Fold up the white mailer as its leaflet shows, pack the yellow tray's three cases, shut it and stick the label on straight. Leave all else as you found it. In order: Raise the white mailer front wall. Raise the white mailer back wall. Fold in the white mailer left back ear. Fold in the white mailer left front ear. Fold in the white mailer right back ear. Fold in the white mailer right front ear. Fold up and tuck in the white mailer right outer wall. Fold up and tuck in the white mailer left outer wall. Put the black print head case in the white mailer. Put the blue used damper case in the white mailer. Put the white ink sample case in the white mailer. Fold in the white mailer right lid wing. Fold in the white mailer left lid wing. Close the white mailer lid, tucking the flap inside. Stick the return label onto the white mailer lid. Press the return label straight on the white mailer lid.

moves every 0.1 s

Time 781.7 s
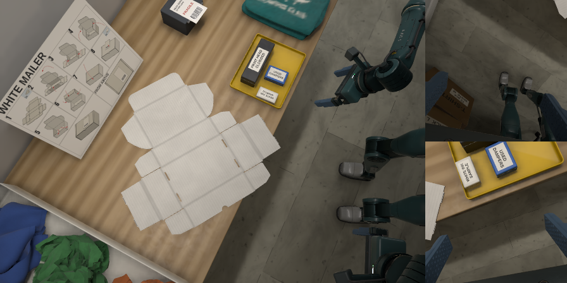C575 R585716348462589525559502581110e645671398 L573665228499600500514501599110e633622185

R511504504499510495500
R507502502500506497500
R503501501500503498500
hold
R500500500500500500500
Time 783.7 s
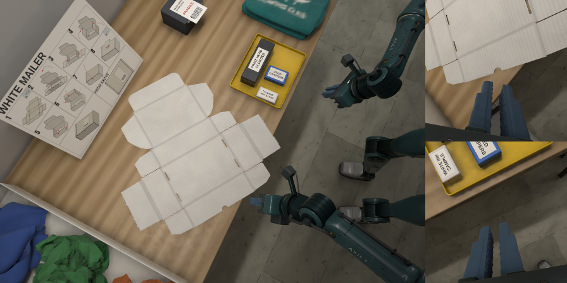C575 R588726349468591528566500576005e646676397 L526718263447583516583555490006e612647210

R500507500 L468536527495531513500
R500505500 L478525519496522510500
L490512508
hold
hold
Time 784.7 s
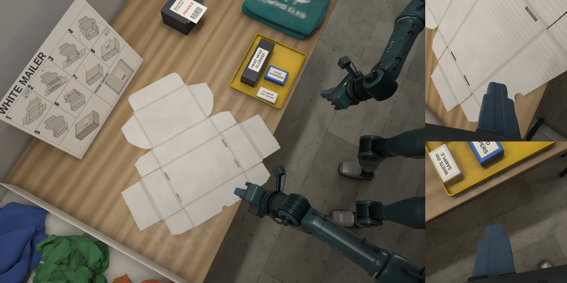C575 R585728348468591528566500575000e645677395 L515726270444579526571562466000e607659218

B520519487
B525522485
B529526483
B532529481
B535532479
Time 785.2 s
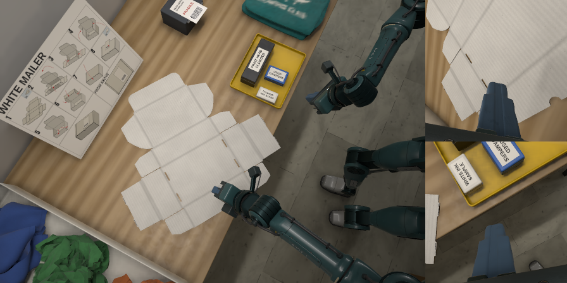C575 R573728345470591530571500571000e636677389 L498727271446579530569562462000e588659214

B537534477
B540536475
B541537475
B542538475
B542538474
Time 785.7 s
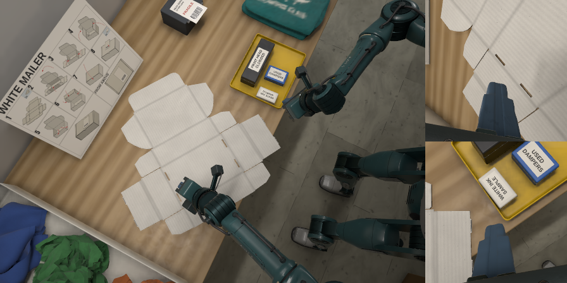C575 R554728341473591533577500564000e621677379 L472727274449579534565562456000e558659209

B541537475
B540536476
B538535477
B536533478
B533530479
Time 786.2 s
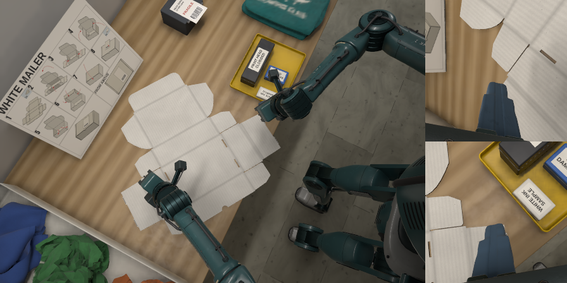C575 R536728339476591535582500557000e605677371 L449727279452579539561562451000e528659207

B530527481
B526524484
B522521487
B517516489
B513511492
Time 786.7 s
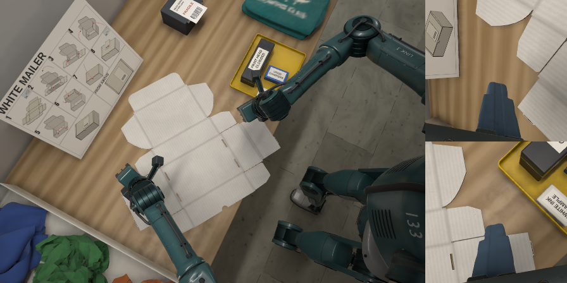C575 R525728339478591536585500553000e595677367 L435727284454579541559562448000e508659208

B508507495
hold
hold
hold
hold
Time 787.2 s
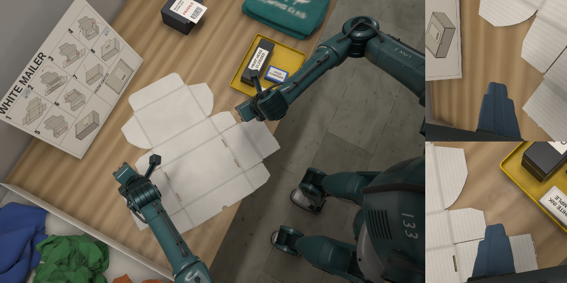C575 R524728339478591536585500552000e594677366 L434727284454579541558562447000e506659208

hold
hold
hold
R498522500 L496523500501498502500
R496545500 L492545500503497503500
R496556500 L491557500503497503500
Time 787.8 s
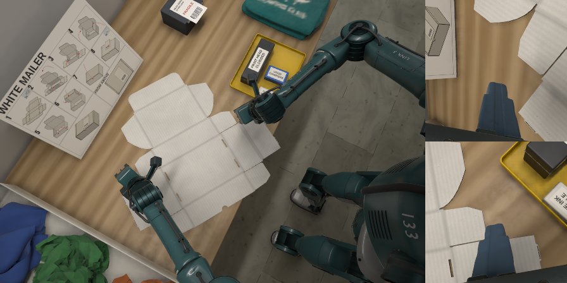C575 R523736339478591536585500552000e594681365 L432736284452577542558564450000e507665211

R496550500500501500500e499518489 L491549501503497504500
R499537500 L495538501
R500523499 L498525500
R500514499 L499516500500499501500
R500510499 L499512500
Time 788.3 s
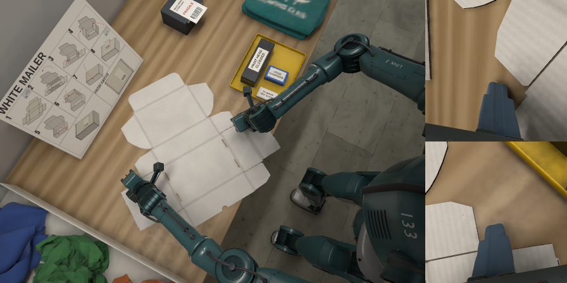C575 R522754339479591537586499551000e594687360 L430753284448574542557567453000e514680222

L500509500
hold
hold
R502504496 L500504497
R504503492 L504503491
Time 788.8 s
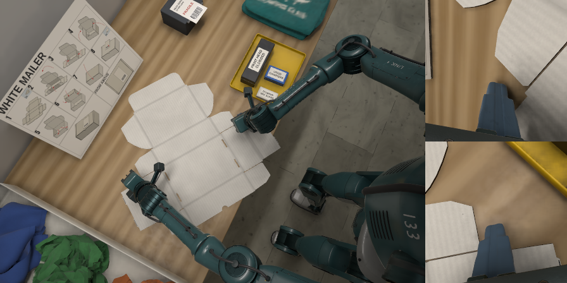C575 R522754339478590537586500551000e594688360 L430753284447574543557568453000e514680223

R507503489499498499500 L510503484499500498500e485482468
R509503487499496499500 L516504476498499497500e486478466
R507503492499492499500 L522504469497497495500
R504504498499489499500 L528505465495495493500
R503504501499488499500 L531505464495494493500
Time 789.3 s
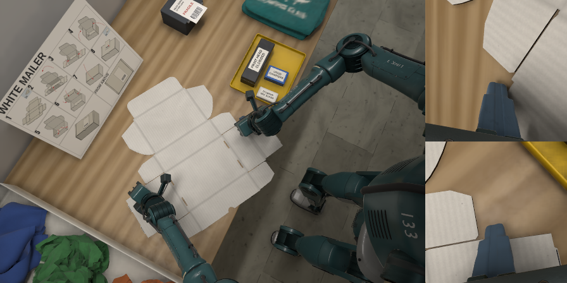C575 R524754336474590535580500559000e596688362 L438753273449577539561564453000e507670205

R503504501499488499500 L532505465495495493500
R503504501500488499500 L532505464495495493500
R502504501500488498500 L533505465495495492500
R502504500500488498500 L533505467495495492500e502490472
R501504499500489499500 L533505468495495493500e504489472
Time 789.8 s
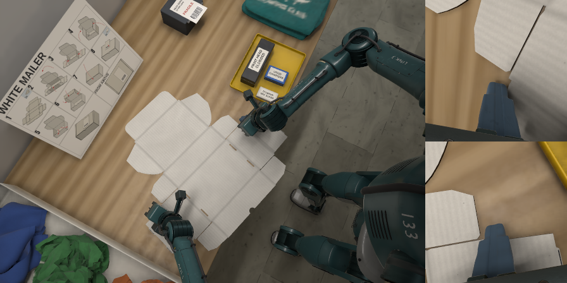C575 R524754336468590528566501575000e599686365 L453753257454584529571554455000e508664187

R499504498500488499500e501494504 L534505467496495494500
R496504497500487499500 L535505467497495495500
R492504497500487499500 L535504468498494496500
R490504497500487500500 L533504470499494497500
R495504495500491500500 L527504478
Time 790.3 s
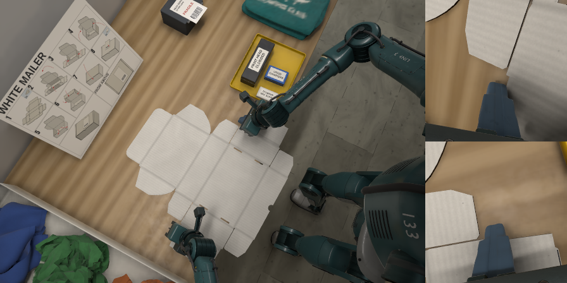C575 R522754335463591521548499588000e599683366 L470753242457588522578548460000e512662171

R503504494 L520504486
R506504494 L511504493
R504503497 L505503496
R500498500 L500498499
R496493502 L495494501
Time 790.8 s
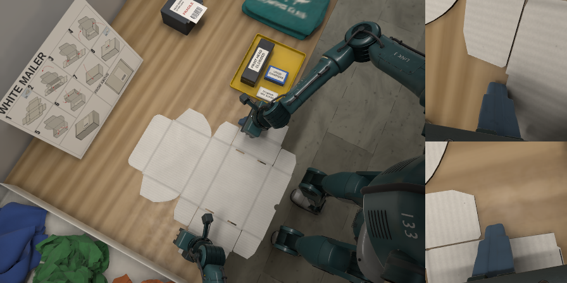C575 R523754333462590520545499589000e600683367 L474753238458588521579548461000e514662167

R495492503 L495493502
hold
L500499501
hold
R500498498499501500540 L502498503500500500540
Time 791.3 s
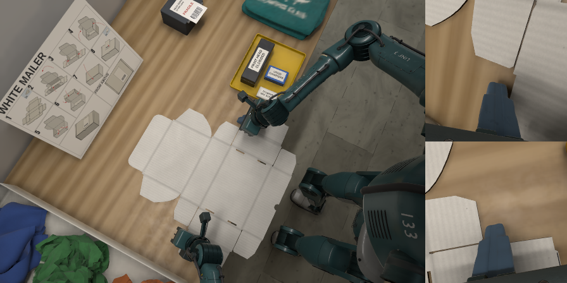C575 R521752334463591519545499589000e599682367 L473751239458588521579547461000e514660168

R504485492497505501540 L512490515500500496540
R509473483493510502540e502494504 L523482530501501490540e491488516
R517478470488518504540e504501501 L534486541501503484540
R523490459484525505540 L541495546501503480535
R526497453481528505540 L544501548502503478500
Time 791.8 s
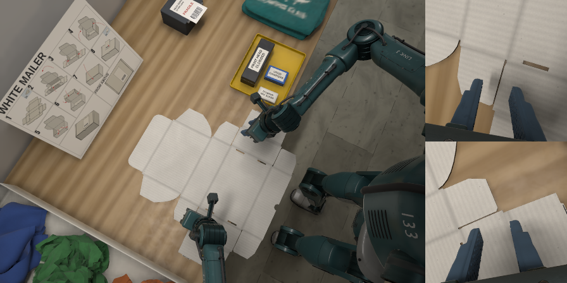C575 R528743322462591514565516575038e601683367 L486746255477595523586531459037e509657177

R525497452480528505534 L544501549502503478500
R526497451480529505500 L544501548502503478500
R526497451481529505500e506529482 L540502544502503480500
R525498451482528505500e505530478 L526510528502502487500
R525499450483526504500e505532472 L512517513501501494500
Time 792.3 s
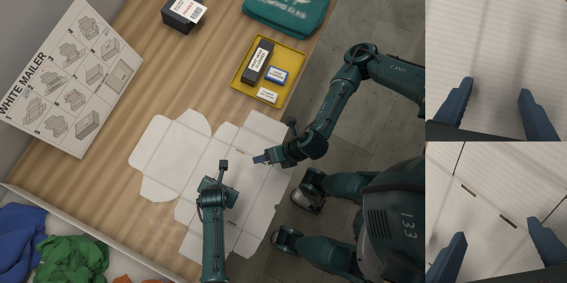C575 R542742297458591502588541524072e605699358 L506748277512595527589501455054e506664195

R524502450486523503500e504533466 L503517502
R524505450488521502500e508537457 L500513500
R521510455491517501500e518538452 L499511499
R515516464493513500500e526534454 L500510499
R505528481496508499500e530524467 L500511499
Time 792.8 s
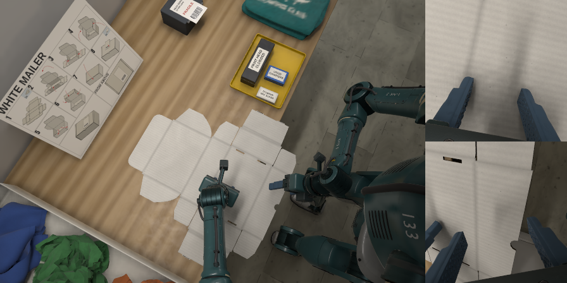C575 R553746273455589500588544484072e612717336 L507753278513595528589501455054e507667197

R494535497e529515480
R488525506e519508489
R487507507500499501500e506504496
R489490506499499502500
R492479504499498504500
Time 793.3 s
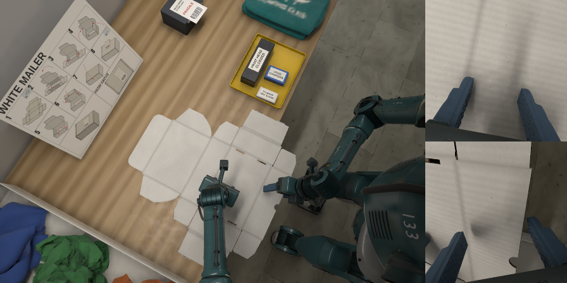C575 R549754274455589499588545482072e620721331 L507753278513595528589501455054e507667196

R492473505499498505500
R488470507499498506500e492495509
R482470510498498507500e490493511
R477473512498498507500e489492512
R473478513497497506500e489492513
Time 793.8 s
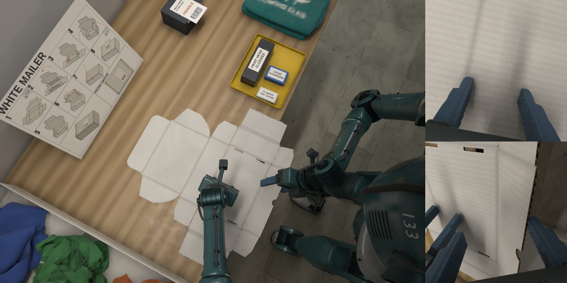C575 R544740277447584494584552483073e617719335 L506753279513595528590501456054e507667197

R470485515496497504500e489491514
R469493516494497502500
R469499517494497501500
R473504515495497500500
R477509513496498500500
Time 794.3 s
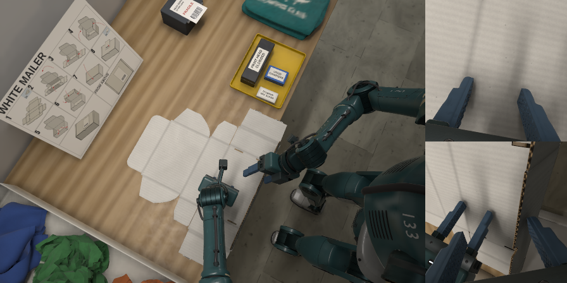C575 R530736283445582483584552482072e612715341 L506753279513595528590501456054e507667197

R482511511497498501500
R485511509498499501500
R491508506
R495504504500500500500
hold
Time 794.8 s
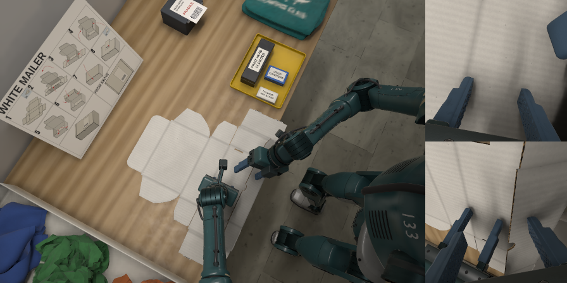C575 R525740286445581478584551481072e612714342 L506753279513595528590501456054e507667197

hold
R511483504e503495510
R524467508499499500500 L504509496498501500500
R527468523495495500500 L512499489493500502500
R523480540491492499500 L523490480486500505500e496481505
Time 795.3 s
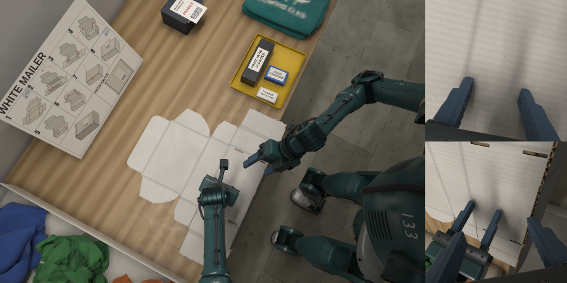C575 R532730290446580474584551482072e616711349 L508753277512596524590500456054e507666197

R522487549489491499500 L532490473482500509500e495476511
R522488552487491499500 L535497470480500511500
R520490550486492498500 L523509478486500507500
R515491548486493496500 L508515491494500504500
R508495539484496492500 L501513497502500508500
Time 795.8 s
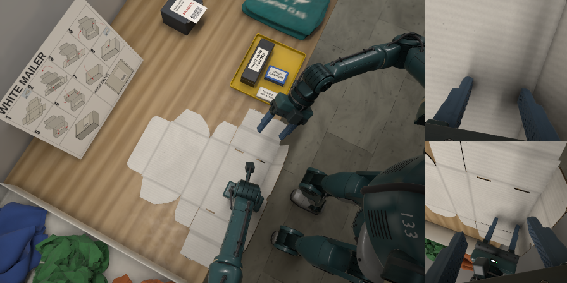C575 R542724316454573450588544484072e637694368 L520754266499600500590501456054e506661203

R501497530481500488500 L500505499507500514500
R492501519479504482500 L499505499508500517500
R485503512478506477500 L499505499509500517500
R480505507478507474500 L499505499509500517500
R478506506477509473500 L499505499509500517500
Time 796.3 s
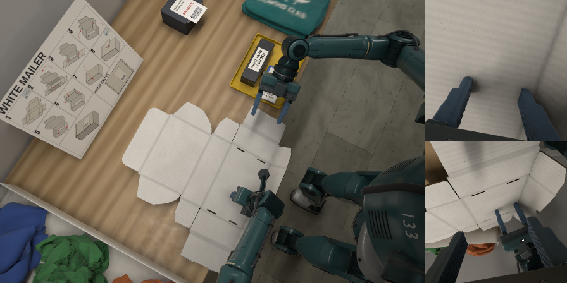C575 R538723327472562426594503467072e627695367 L520753266470594515585534459055e506664201

R478506505478509473500 L498505499508500517500
R478505506478509474500 L498505500508501517500
R477504506478509474500 L498505500509501517500e508526498
R476505507478509473500 L497505500508500516500e509528496
R476504507478509473500 L497505500505500510500
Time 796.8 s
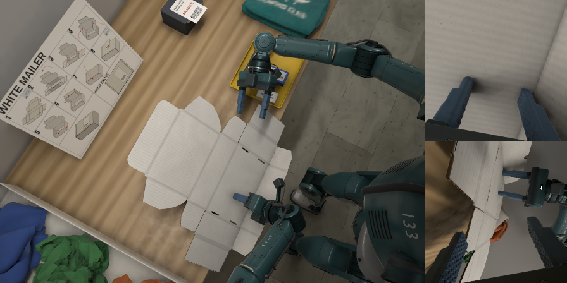C575 R526726330484537409576445464072e607697360 L521753266442577528569564467054e509675201

R478504507479509475500 L497505501502500504500
R485503505486506484500
hold
R498502501500501499500
hold
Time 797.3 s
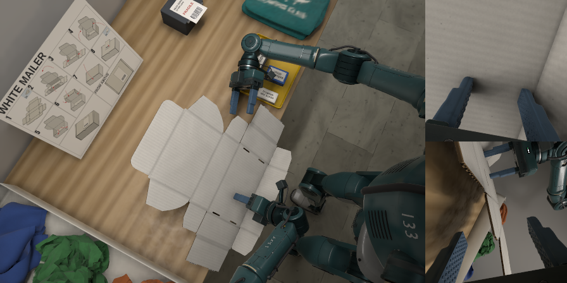C575 R520726331483521404557423473072e596696355 L521753266439574530567568468054e510677201

R498501498
R490501482
R481501465
R477501456
R479501459
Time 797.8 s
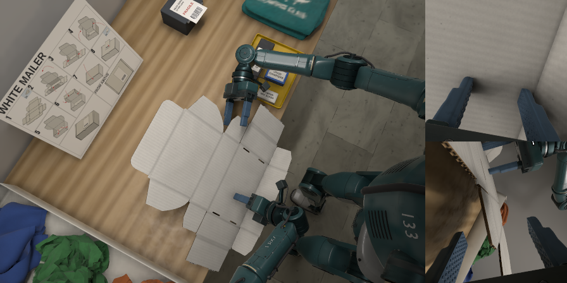C575 R514727319483522404557423472072e593698351 L521753266439574530567567468054e510677201

R485501470
R490501482
R495501492
hold
hold
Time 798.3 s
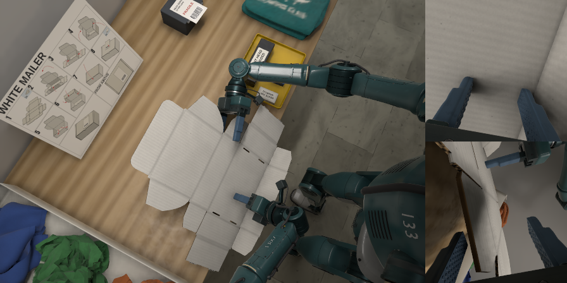C575 R510727310483522404557423472072e591699347 L521753266439574530567567468054e510677201

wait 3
R499501501
hold
R498501501
hold
hold
R500501500500500500460
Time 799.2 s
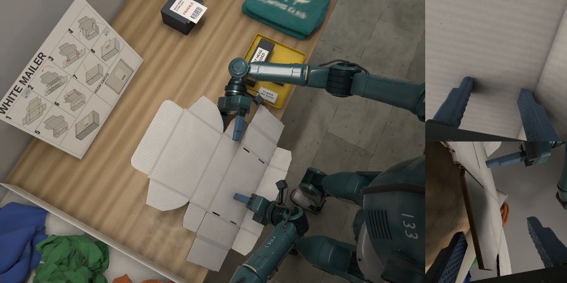C575 R509727310483522404557423472072e590699347 L521753266439574530567567468054e510677201

R500500500500500500460
R499501501500500500460
R499501501500500500460
R499501500500500500460
R499501500500500500460
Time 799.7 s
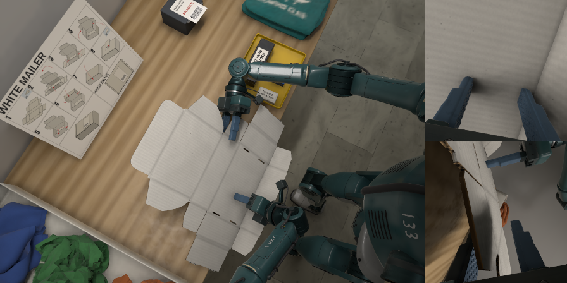C575 R510727310482522404557423472031e590699347 L521753266439574530567567468054e510677201

R499501500500500500465
hold
hold
hold
hold
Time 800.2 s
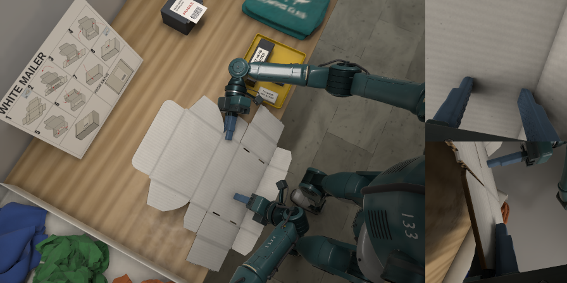C575 R509727310482522404557423472003e590699347 L521753266439574530566568468054e510677201

L496505501
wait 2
R498503501503499506500 L496506501496500493500
R497506502507499514500 L496506501493500487500
R497508502508499517500e508501504 L496506500492500484500
R498509501509500518500 L497506500492500484500
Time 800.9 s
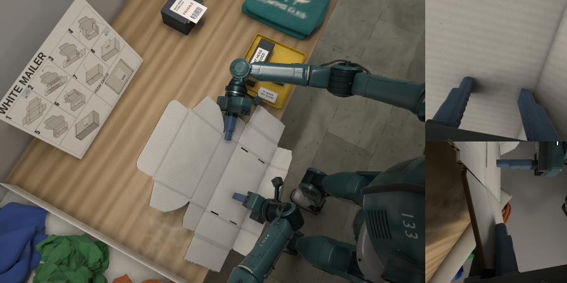C575 R508729311479526406568435466002e592700347 L521753266450583524575556464055e508673200

R499510500509500518500 L497506500492500484500
R500512500509499519500 L497506500492500484500
R501513499509499519500 L497506500492500483500
R502515498509499519500 L497506500492499483500
R504516498509500518500 L498506500492499484500
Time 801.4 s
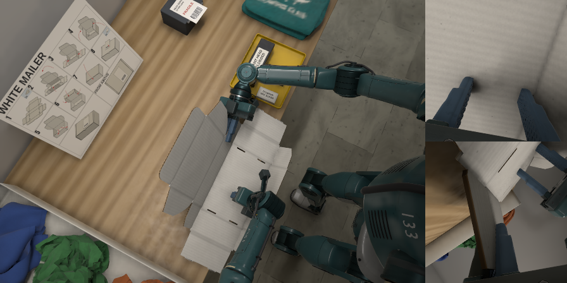C575 R509735311469532410585467459003e598704348 L521753266475596512586528458054e506666199

R505517497509500518500 L498506500492499485500
R506518496509500519500 L498506500492500485500
R506519496509499518500 L499506500493500486500e499496507
R504513497506499511500 L499505500496499491500
hold
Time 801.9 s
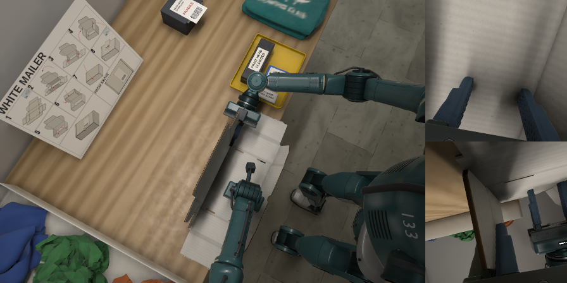C575 R511742310460534415590498457003e606709347 L520754266500600500590500456054e506663203

hold
hold
L493483493501499499460
L487463486502496498460
L478458477507490497460
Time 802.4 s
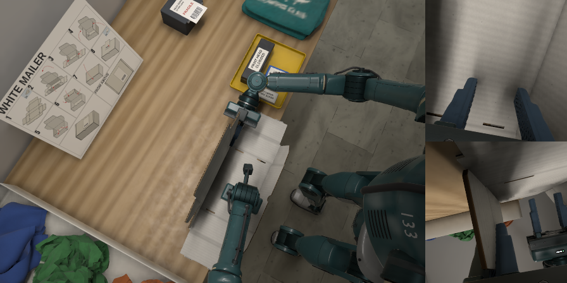C575 R511742310460534415590499457003e606709347 L518747264500600501591501459041e505659197

L473466469511483496460
L468473464514479495500
L466474463515478494500e525488429
L467475464515479494500e530492437
L465477466515479495500e532494445
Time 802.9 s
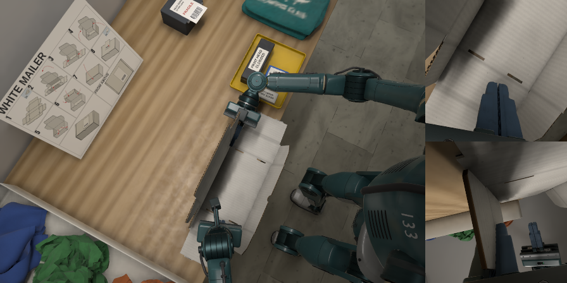C575 R511742310460534415590499457003e606709347 L503731245504596526600498492000e516652162

L461485473514479495500e525497463
L456493484513480494500
L452505497512483493500
L449514506510485493500
L459521514508488495500
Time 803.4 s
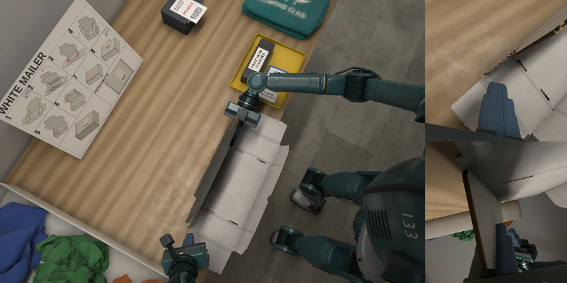C575 R511742310460534415590499457003e606709347 L480729238502587549596485523000e520654155

L473525519505492497500
L489529522503496499500
L502529521500498501500
L517520508497498507500e498498503
L528509495496496513500e505482487
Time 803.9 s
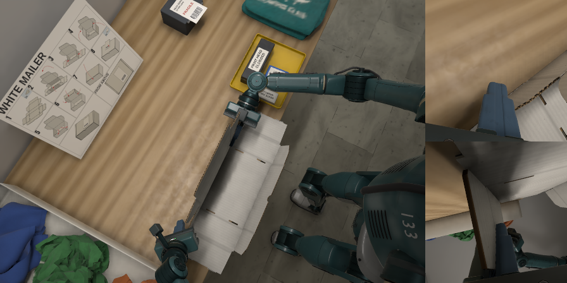C575 R511742310460534415590499457003e606709347 L476742247497586551594485531000e515660164

L533502494496493512500e507483484
L533502500496490507500
L531503506495487502500
L532503513497481498500
L530502521499476494500
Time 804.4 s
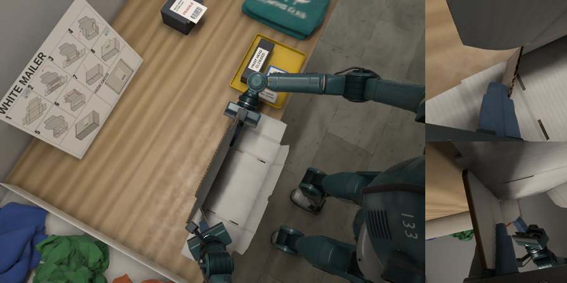C575 R511742310460534415590499457002e606709347 L492743248477588542586498551000e517658161

L524502529501474492500
L515502534502474492500
L504501536503476493500e487515535
L496501534503479494500e489512533
L491501524502486496500e493507524
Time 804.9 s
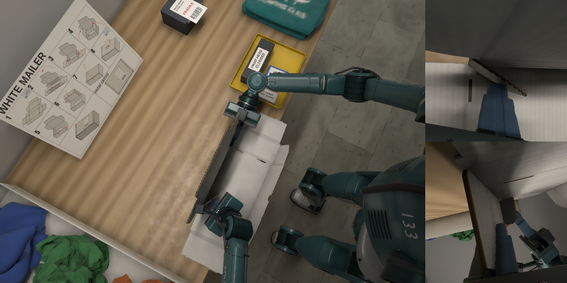C575 R511742310460534415590499457002e606709347 L498744265471589534555486582000e511667176

L491501514502492498500e496503515
L494500506e498500507
L498500502500499500500e500501501
Le500501500
hold
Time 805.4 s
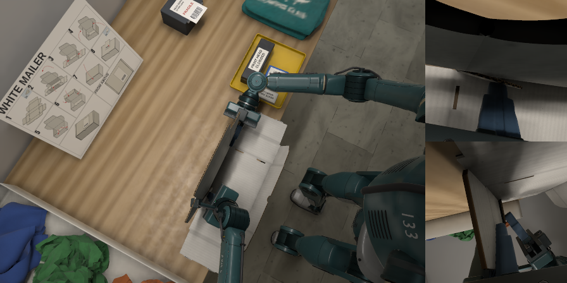C575 R511742310460534415590499457003e606709347 L496744268470590533549484586000e510668180

hold
L519490486497500493500
L537478472494500487500
L540468465493500485500
L535467462493500486500
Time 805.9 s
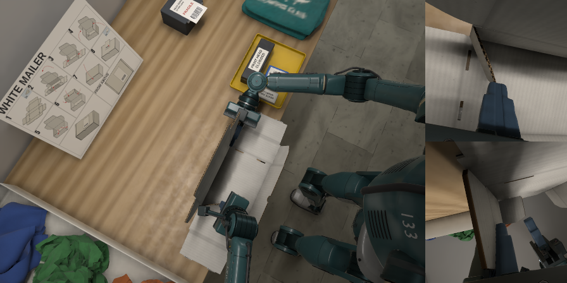C575 R511742310460534415590499457003e606709347 L507736259483595527546483587000e512663172

L534478454494500488500e516482462
L536492447495500491500e523486456
L537500442496500492500
L535504445497500494500
L524516459
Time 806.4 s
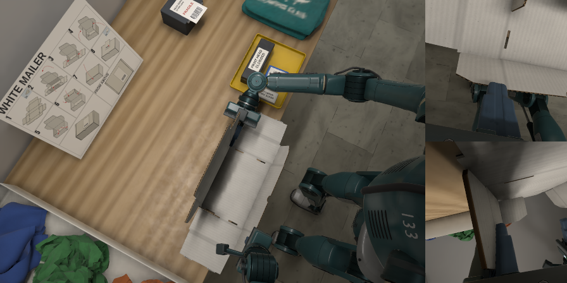C575 R511742310460534415590499457003e606709347 L526731233498598520543483588000e526656149

L510529477500500501500
L498541490502500504500
L492542496503500506500
L482521503
L473497510
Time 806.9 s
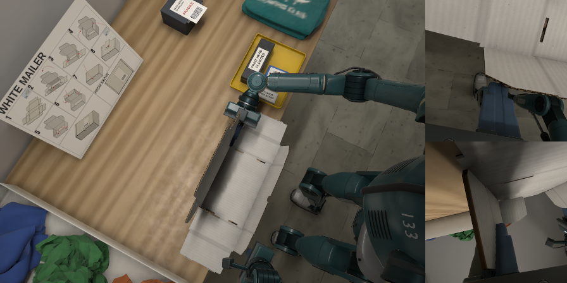C575 R511742310460534415590499457002e606709347 L525747227493597522545483588000e529660147

L470485518e486494514
L475485524499500498500
L484486531498500497500
L494489535498500497500
L506493534498500496500
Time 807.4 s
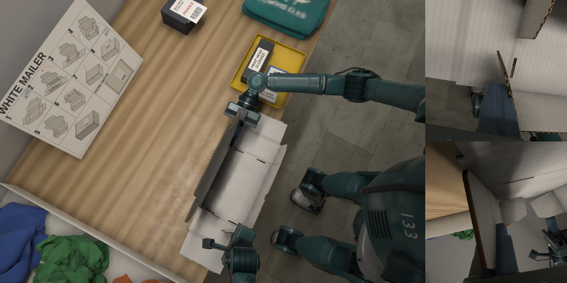C575 R511742310459533415590499457003e606709346 L515740240496598520544483588000e519659158

L516496532498500494500
L525502526497500494500
L529507519497500494500
L526509511498500495500e493506517
L518508505499500496500
